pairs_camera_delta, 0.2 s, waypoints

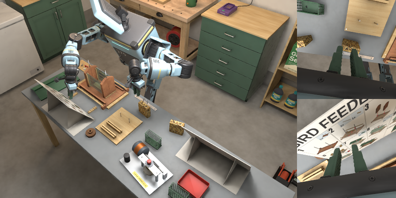R -522 -21 1705, -20 77 61, -49 -62 62, 24. L -73 -37 1607, 3 69 72, -70 -50 51, 17. Base. Camera 1440, -3 -70 -72

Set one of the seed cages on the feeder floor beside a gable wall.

R: position x=+0 y=+0 z=+0 | L: position x=+0 y=+0 z=+0 | base forward=+7 left=+25 turn_left=+0.9
